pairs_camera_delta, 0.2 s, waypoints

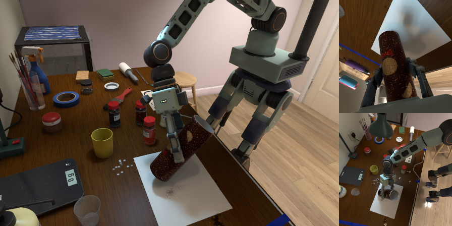R 35 109 650, 24 97 9, 27 -16 95, 71. Camera 568, 7 -83 -56

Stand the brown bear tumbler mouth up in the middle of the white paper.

position x=+0 y=+0 z=-5 rotation rx=-0.6 ry=+9.0 rz=-2.8 grip=-15
